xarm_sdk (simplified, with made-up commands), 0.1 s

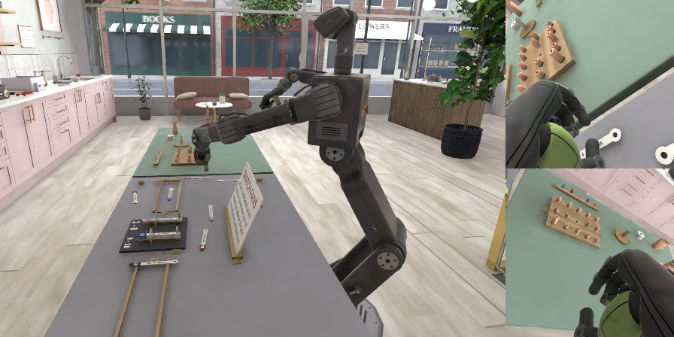R 431 -369 267, 1 0 -100, 98 20 1, 8, tips 18 30 107, 18 63 108, 6 43 74, -10 41 66, -21 39 60. L 603 -13 37, -1 0 -100, -52 86 0, 8, tips 18 -31 107, 18 -63 107, 6 -43 74, -10 -40 66, -21 -39 59. Base. Camera -183 1295 561, 37 -87 -32, -92 -39 2
right.set_servo_cartesian([430.9, -368.9, 267.2, 179.5, 0.0, 101.5])
right.set_gripper_position(73)
right.move_thumb(17.6, 30.1, 106.9)
right.move_index(18.0, 63.4, 108.0)
right.move_middle(6.0, 43.3, 74.1)
right.move_ring(-9.6, 40.6, 65.7)
right.move_little(-21.1, 38.7, 59.8)
left.set_servo_cartesian([603.1, -13.1, 37.5, 179.7, -0.2, -148.9])
left.set_gripper_position(68)
left.move_thumb(17.6, -30.7, 106.6)
left.move_index(17.9, -63.4, 107.5)
left.move_middle(6.2, -43.4, 73.8)
left.move_ring(-9.7, -40.0, 65.7)
left.move_little(-21.3, -39.0, 59.4)
base.move(0.0, 0.0, 0.0)

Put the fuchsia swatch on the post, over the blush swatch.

right.set_servo_cartesian([430.9, -368.9, 267.2, 179.5, 0.1, 101.5])
right.set_gripper_position(71)
right.move_thumb(17.7, 29.2, 106.8)
right.move_index(18.0, 63.2, 107.9)
right.move_middle(5.7, 43.5, 73.8)
right.move_ring(-9.7, 40.6, 65.4)
right.move_little(-20.5, 38.8, 59.1)
left.set_servo_cartesian([603.5, -12.2, 28.2, 179.8, -0.3, -148.9])
left.set_gripper_position(67)
left.move_thumb(17.6, -30.9, 106.6)
left.move_index(18.3, -62.7, 107.4)
left.move_middle(6.2, -43.5, 73.4)
left.move_ring(-9.7, -40.2, 65.2)
left.move_little(-21.0, -39.0, 59.4)
